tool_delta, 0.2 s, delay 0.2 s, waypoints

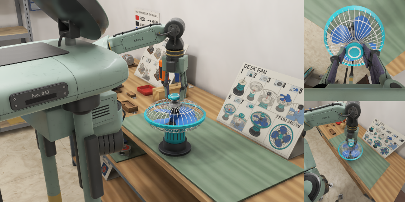R 77 460 1218, 0 100 0, 91 0 -41, 49. Base. Camera 704, -1 37 93, 100 2 0

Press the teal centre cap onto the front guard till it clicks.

R502499515500499500489 B500500500
